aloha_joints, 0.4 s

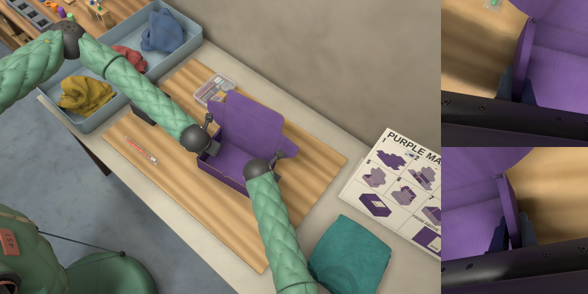R joints 72 51 -93 106 53 -58 53, 810 -236 37, 43 11 -90, 21 -98 -2, 18. L joints 79 24 -104 105 50 -80 -78, 751 -23 40, 41 10 -90, 22 -98 0, 9. Torso joints 701. Base. Camera 376 -477 1108, 32 35 -88, 72 -69 -1
[1.386, 0.424, -1.809, 1.830, 0.868, -1.388, -1.364, 0.08, 1.253, 0.896, -1.625, 1.849, 0.918, -1.017, 0.933, 0.16, 0.701, 0.000, 0.000, 0.000]

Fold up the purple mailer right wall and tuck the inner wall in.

[1.384, 0.423, -1.822, 1.837, 0.829, -1.392, -1.346, 0.00, 1.264, 0.896, -1.622, 1.849, 0.916, -1.028, 0.916, 0.11, 0.700, 0.000, 0.000, 0.000]
